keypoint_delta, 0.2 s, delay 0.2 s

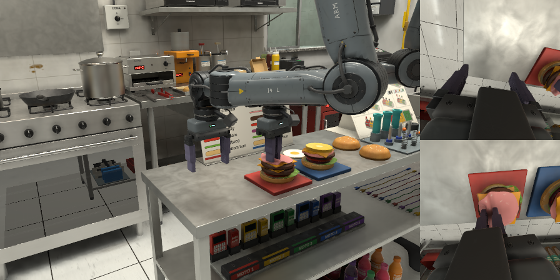R 177 357 939, 0 100 0, 81 0 59, 13. L -15 330 841, 0 100 0, 86 0 50, 94. Base. Camera 1246, -1 30 95, 100 3 0

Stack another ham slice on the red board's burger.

R500500500478500483524500517 L500500500 B500500500
